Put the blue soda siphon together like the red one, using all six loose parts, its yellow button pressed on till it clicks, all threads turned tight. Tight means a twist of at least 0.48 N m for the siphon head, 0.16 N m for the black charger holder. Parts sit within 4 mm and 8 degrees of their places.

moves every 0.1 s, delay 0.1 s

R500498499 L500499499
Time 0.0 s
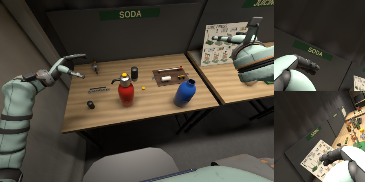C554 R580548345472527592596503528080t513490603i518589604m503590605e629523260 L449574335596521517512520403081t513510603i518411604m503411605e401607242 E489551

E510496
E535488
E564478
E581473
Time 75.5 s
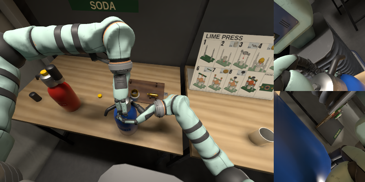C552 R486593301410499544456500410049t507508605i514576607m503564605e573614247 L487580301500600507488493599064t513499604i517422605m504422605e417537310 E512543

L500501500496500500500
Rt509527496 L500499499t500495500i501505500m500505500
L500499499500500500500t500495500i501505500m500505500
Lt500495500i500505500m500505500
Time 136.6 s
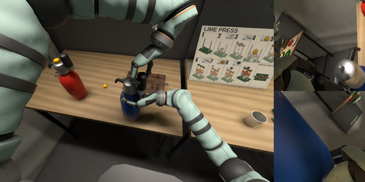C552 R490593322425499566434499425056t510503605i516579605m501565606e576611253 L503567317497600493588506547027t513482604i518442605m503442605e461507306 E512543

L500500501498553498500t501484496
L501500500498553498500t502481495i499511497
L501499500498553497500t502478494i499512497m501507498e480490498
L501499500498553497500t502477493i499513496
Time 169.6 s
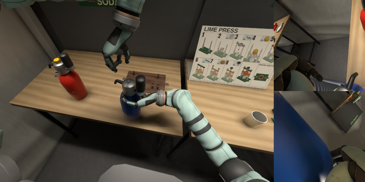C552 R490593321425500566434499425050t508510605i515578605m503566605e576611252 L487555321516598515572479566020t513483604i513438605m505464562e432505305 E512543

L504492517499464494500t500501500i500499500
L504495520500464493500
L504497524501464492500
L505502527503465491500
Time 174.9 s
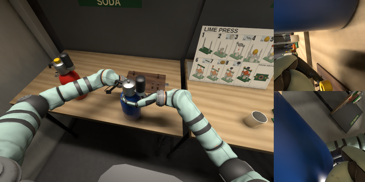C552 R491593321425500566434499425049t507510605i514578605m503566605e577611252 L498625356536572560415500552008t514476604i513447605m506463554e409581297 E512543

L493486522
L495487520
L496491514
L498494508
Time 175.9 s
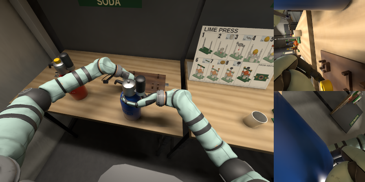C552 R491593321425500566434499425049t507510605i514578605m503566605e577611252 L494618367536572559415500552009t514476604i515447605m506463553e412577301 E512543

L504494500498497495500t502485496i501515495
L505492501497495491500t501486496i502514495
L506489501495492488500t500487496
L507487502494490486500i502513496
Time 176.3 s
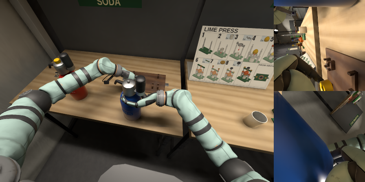C552 R491593321425500566434499425049t507510605i514578605m503566605e577611252 L496615367540570559412511546009t515476604i513447605m506463552e412580299 E512543

L506485504493488484500
L504483505493487483500t500487496i502512496
L502483505492487483500
L500484506491487483500t500488497
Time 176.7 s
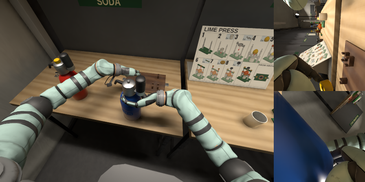C552 R491593321425500566434499425049t507510605i514578605m503566605e577611252 L498610369545567559411533530009t514476604i513446605m506463552e411584297 E512543

L498485507491486483500
L496485508491486483500
L494486508490486483500
L492488508490486483500
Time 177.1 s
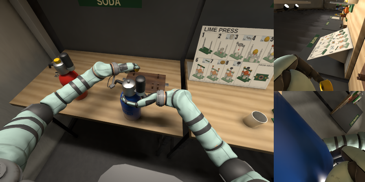C552 R491593321425500566434499425049t507510605i514578605m503566605e577611252 L497602372550563560421561502009t514476604i513447605m506463552e410590292 E512543

L490489509490486483500
L488490509489486484500
L486491508488486484500
L486493508488487484500
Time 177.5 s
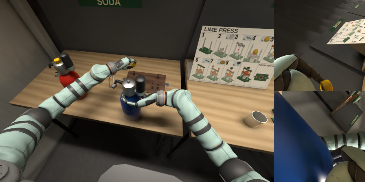C552 R491593321425500566434499425049t507510605i514578605m503566605e577611252 L492598376552560561438576478009t514476604i513447605m506463552e408590290 E512543

L485495508488487485500
L483497507488486485500
L480499507488486485500
L480501507487486486500
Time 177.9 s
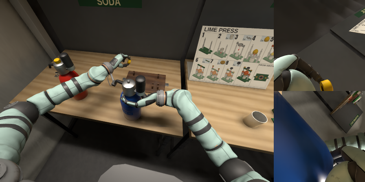C552 R491593321425500566434499425049t507510605i514578605m503566605e577611252 L485596379554558560464581454009t514476604i513447605m506463552e401581291 E512543

Ri503480501 L480503505487486487500
L479505504487486487500e493494497
L479507503487486487500t499488496e493496497
L479508502486486487500
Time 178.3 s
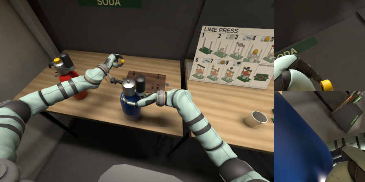C552 R491593321425500566434499425049t508510605i515578605m503566605e577611252 L475598381554559560493574433009t514476604i513447605m506463552e398578290 E512543

L479510500486487487500
Rt506524496i502480500 L479510499487487488500
L479512497486486488500
L480513496486487489500
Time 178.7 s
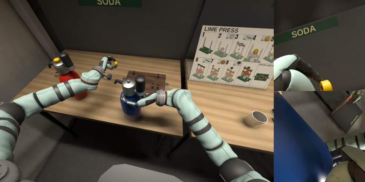C552 R491593321425500566434499425049t507510605i515577605m503566605e577611252 L464603381554561559525555420009t512476604i513447605m506463552e394578286 E512543

L480514494486487489500e494498494
L482515492486487490500
L482516490486487491500
L482516489486488491500
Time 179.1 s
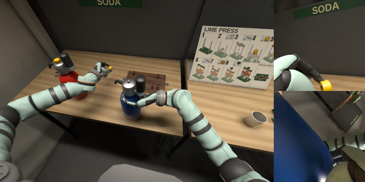C552 R491593321425500566434499425049t507510605i515577605m503566605e577611252 L455610378553564556549531418009t512476604i513447605m506463552e391578284 E512543

L484515489487489492500
L487513489488490493500
L490511489490491494500
L492508491492493496500
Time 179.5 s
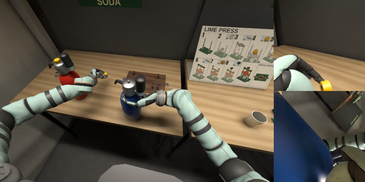C552 R491593321425500566434499425049t507510605i515577605m503566605e577611252 L449617374552567552563511423009t512476604i513447605m506463552e389578281 E512543

L495505494494496498500t502488497
L498502497497498499500
L499500499
Rt508524497 L500499499499500500500e499496502
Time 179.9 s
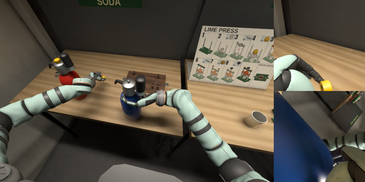C552 R491593322425500566434499425049t507510605i515577605m503566605e577611253 L446620371552570550569501427009t513476604i513447605m506463552e389578280 E512543

L501499500e500496503
L502499500500500500500
hold
L501500500
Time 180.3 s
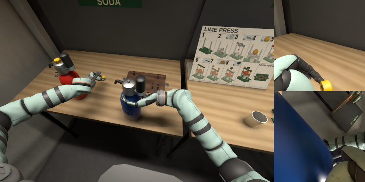C552 R491593321425500566434499425049t507510605i515577605m503566605e577611252 L446620371552570550569500427009t513476604i513447605m506463552e388578280 E512543

L501508500
L501515500
L500518500
L501518499501500499500
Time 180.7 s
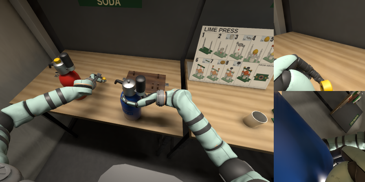C552 R491593322425500566434499425049t507510605i515577605m503566605e577611253 L446624371552570549569500427009t513476604i513447605m506463552e390581280 E512543

L501515499
L500512500
L501509500
L501507500t501491498i501509498
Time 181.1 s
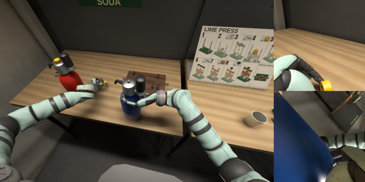C552 R491593322425500566434499425049t507510605i515577605m503566605e577611253 L446631371553569550569500427009t513476604i513447605m506463552e391585278 E512543

Lt500497499i500503499e501499502
Lt500501500i500499500
Li500499500
Lt500502500i500499500
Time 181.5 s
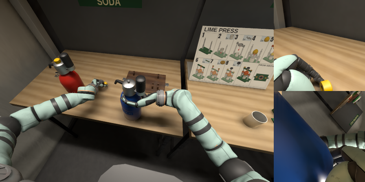C552 R491593322425500566434499425049t507510605i515577605m503566605e577611252 L446633371553569550569500427011t513477604i513445605m506463552e392585279 E512543

Lt500502500i500498500
Lt500505500i500494500m500500502
Lt500504500i500495500m500501505
Lm500500506
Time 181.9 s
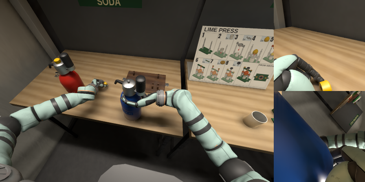C552 R491593322425500566434499425049t507510605i515577605m503566605e577611253 L446633371553569550569500427016t513481604i513441606m506463553e392585279 E512543

Lt500501500m500500505
Lm499500505
hold
Lm500500503
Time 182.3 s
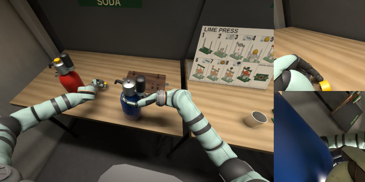C552 R491593322425500566434499425049t507510605i515577605m503566605e577611253 L446633371553569550569500427019t513483604i513439606m505463560e392585279 E512543

hold
Lm500500501
L501499500499500501500t500501500i500499500
L501499500497500504500
L502498501494500507500i500499500
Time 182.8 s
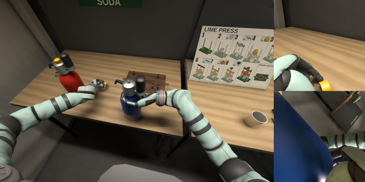C552 R491593322425500566434499425049t507510605i515577605m503566605e577611253 L446633371552570549569500427020t513483604i513438606m505463562e392585279 E512543

L503497501488500513500
L503496502483500518500
L504496503480500520500
L505497503480500521500
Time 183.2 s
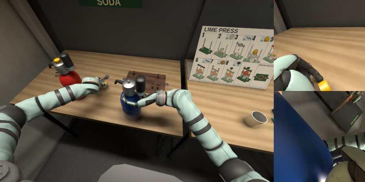C552 R491593322425500566434499425049t507510605i515577605m503566605e577611253 L446633371535587534569501427020t513483604i513438606m505464562e395581286 E512543

L504497503480500522500
L504497504479500522500
L505497504479500521500e539493528
L505498503480500521500
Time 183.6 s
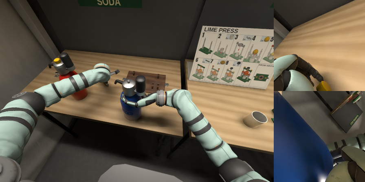C552 R491593321425500566434499425049t507510605i515577605m503566605e577611252 L447633372504600504568500427020t513483604i513438606m505464562e407578298 E512543

L504499503481500522500
Rt509524497 L504500503482500520500
L503499502486500515500
L502499500492500510500
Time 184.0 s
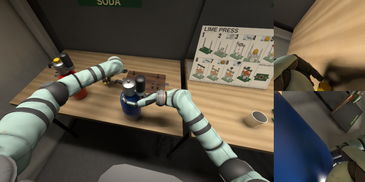C552 R490593321425500566434499425049t507510605i515577605m503566605e577611252 L447632372473593474568499427020t513484604i513438606m505464562e430575308 E512543

L501499500496500505500
L500499500499500502500
hold
hold
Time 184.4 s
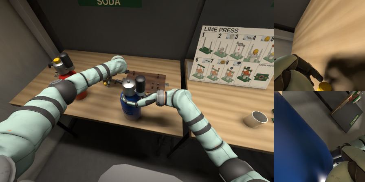C552 R491593321425499566434499425049t507510605i515577605m503566605e577611252 L447632372469590471568500427020t513484604i513438606m505464562e433575309 E512543

hold
hold
hold
L500499499
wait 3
Lt500498500i500503499
Lt500493499i500508498m500500498
Lt500495500i500505500m500499500
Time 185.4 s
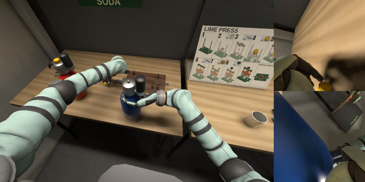C552 R491593321425499566434499425049t507510605i515577605m503566605e577611252 L447632372469590471568500427020t513483604i513438605m505464562e433575309 E512543

Lm500500501
L501499499t500498501i500502501m500500501
Lt500497500i500504500
Lt500496500i500505500
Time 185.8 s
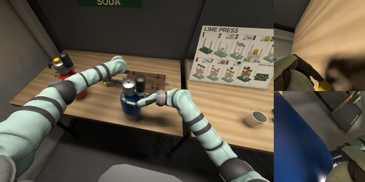C552 R491593321425499566434499425049t507510605i515577605m503566605e577611252 L447632372469590471568500427012t513478604i513444606m505463562e433575309 E512543

Lt500499500i500501500
Lt501495499i501505499m500500499
Lt501490497i501510496m500500497
Lt501487496i502514495
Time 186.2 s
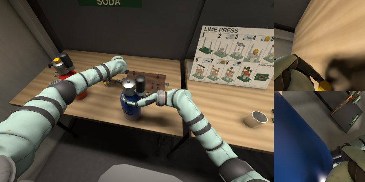C552 R491593321425499566434499425049t507510605i515577605m503566605e577611252 L447632372469590471568500427010t513477604i513445606m505463562e433575309 E512543

Lt501487496m500500497
Lt501489497i502510497m500500497
Lt500494499i500506499
Lm500500497
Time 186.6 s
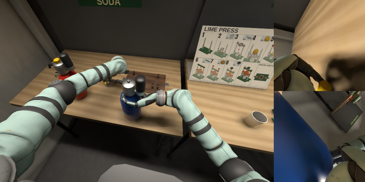C552 R491593321425499566434499425049t507510605i515577605m503566605e577611252 L447632372469590471568500427009t513476604i513446605m505463558e433575309 E512543

hold
Li501506498m500500498
L501494500
L501487500
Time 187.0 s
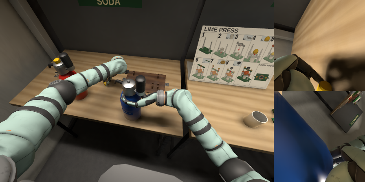C552 R491593321425499566434499425049t507510605i515577605m503566605e577611252 L447632372469590471568500427010t513477604i513446605m505463555e433575309 E512543

L501475498500502497500
L502460496499505493500
L504448493499510487500t500492498i501508498m500499499e466479499
L506442490498514481500t501490497i502509498m500499498
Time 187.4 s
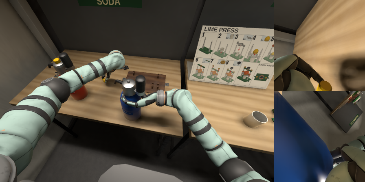C552 R491593321425499566434499425049t507510605i515577605m503566605e577611252 L447622371472592472566497425010t513477604i513446605m505463555e427572309 E512543

L508441486498518476500t501488497i502510497
L511443484498520473500t501487496i502512496
L514449481497521472500t501487496i501514496
L517457479497522471500t502486496i502514496
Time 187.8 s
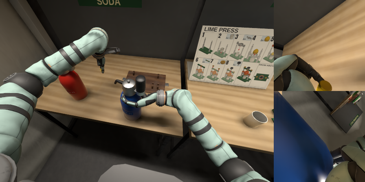C552 R491593321425499566434499425049t507510605i515577605m503566605e577611252 L453595365502597474535475410009t513476604i513446605m505462553e406561303 E512543

L519465477497522471500
L521472474497522471500t501486496e486514486
L524478472497522471500e492522487
L526481470497522471500e497525488
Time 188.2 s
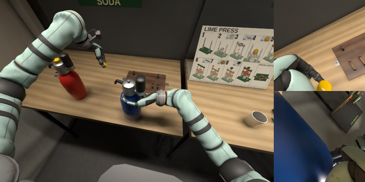C552 R491593321425500566434499425049t507510605i515577605m503566605e577611252 L461582356528590467496467406009t513476604i514446605m505462553e400563299 E512543

L528482468497522470500e501527490
L531481466497522470500e507530492
L533478464497521471500e513530495
Rt506524497 L535473462497520472500e518527498
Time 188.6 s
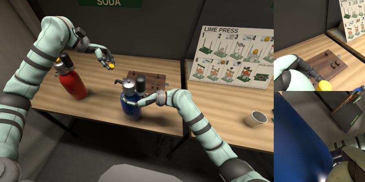C552 R491593321425500566434499425049t507510605i515577605m503566605e577611253 L473573341550571451452475416009t512476604i514446605m505462553e400575294 E512543

L533474463497519475500e521525500
L530481467498516479500e523524499
L523493476498511485500
L514505486499506491500
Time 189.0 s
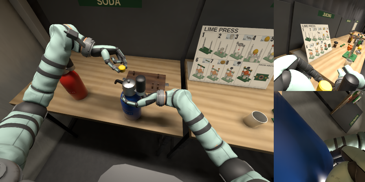C552 R491593322425500566434499425049t507510605i515577605m503566605e577611252 L489563324556549433425498434009t512476604i514446605m505462553e410588293 E512543

L507512493499503496500t502488497i501512496
L503511498t502493498i500507498
L501507500t502494499i500506499
L501503500500500500500
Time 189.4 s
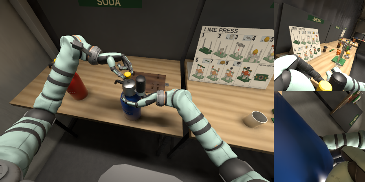C552 R491593322425500566434499425049t507510605i515577605m503566605e577611252 L491567321556545430422501438009t513476604i513446605m505462553e411592291 E512543

Li501506498m500500501
Li501507498
hold
L501500500501500499500
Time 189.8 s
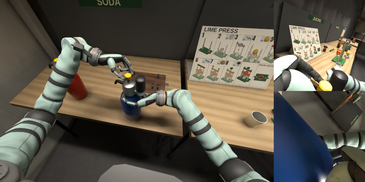C552 R491593322425500566434499425049t507510605i515577605m503566605e577611252 L491568321556545430422501438010t514476605i513446605m505462554e412592290 E512543

L500501500502500498500
Rt508524497 L500503500502500498500
L501505500
L501508500
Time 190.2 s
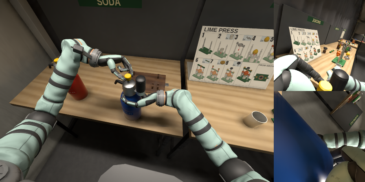C552 R491593322425500566434499425049t507510605i515577605m503566605e577611252 L491569321557545431422504438010t514476605i513446605m505462554e412594289 E512543

L501512500t499494498
L501510500
L501504500
hold
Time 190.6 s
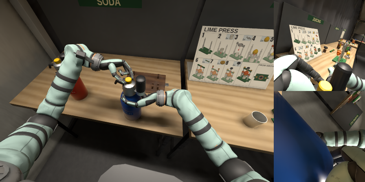C552 R491593322425500566434499425049t507510605i515577605m503566605e577611252 L491573321557545431422505438010t513476604i513446605m505462554e412596287 E512543

hold
Lt500495499i501505499
Lt500498500i500502500
Lt500501500i500499500
Lt500501500i500499500
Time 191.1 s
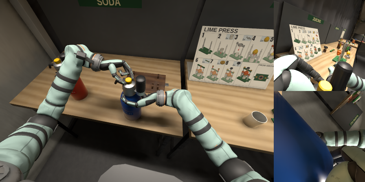C552 R491593322425500566434499425049t507510605i515577605m503566605e577611253 L491573321557545432422505438010t513477604i513445606m505462554e412596287 E512543

Lt500502500i500498500
Lt500503500i500498500
Lt500506500i500494500m500500501
Lt500506500i500493500m500501504
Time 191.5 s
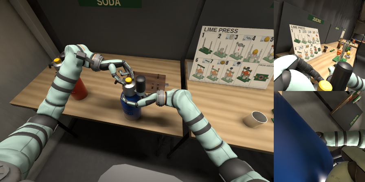C552 R491593322425500566434499425049t507510605i515577605m503566605e577611252 L491573321557545432422505438014t513479604i513443606m505462554e412596287 E512543

Lt500505500m500500505
Lm500500505
Lm500500505
hold
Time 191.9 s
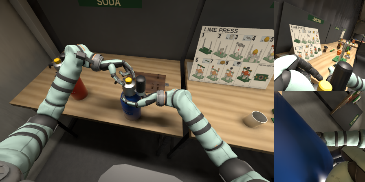C552 R491593322425500566434499425049t507510605i515577605m503566605e577611252 L491573321557545432422505438023t513485604i513436606m505463559e412596287 E512543

L501499500501500501500
L501496500505500504500e501496505
L502493499509500508500e499491509
L502492498512499511500
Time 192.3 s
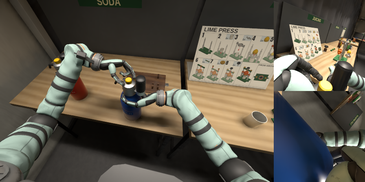C552 R491593322425500566434499425049t507510605i515577605m503566605e577611252 L491573321555551434422505438023t513485604i513436606m505463562e412594289 E512543

L502492498515499513500
L502491498517500514500
L503491498518500515500
Rt509524497 L503492498519499516500e499475516
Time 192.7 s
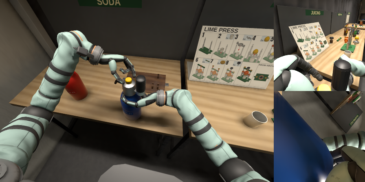C552 R491593321425500566434499425049t507510605i515577605m503566605e577611252 L491570321543575449421503438023t513485604i513436606m505463562e409584295 E512543

L503492497519499517500e500475515
L503493497519499516500
L504494497518500516500
L503496497517500515500
